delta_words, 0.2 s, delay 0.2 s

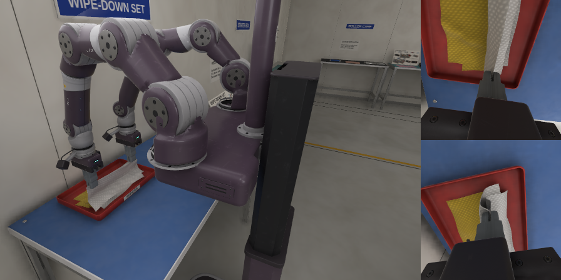R -322 510 851, 0 100 -1, 90 -1 -44, 3. L -405 510 672, 0 100 1, 89 0 -45, 3. Base. Camera 608, 1 44 90, 100 -2 0

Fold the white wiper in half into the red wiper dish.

R left 36 down 35 away 18 tipaway 0 open 2 L left 37 down 35 away 17 tipaway 0 open 2 B500500500
